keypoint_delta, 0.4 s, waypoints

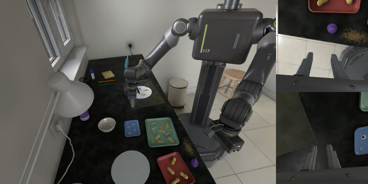R -61 573 694, -4 100 -4, 4 -4 -100, 20. L 282 529 327, -6 100 -4, -25 2 97, 39. Camera 632, -3 57 82, 100 5 0

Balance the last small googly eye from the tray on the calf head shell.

R472511377510499510510502510 L500500500
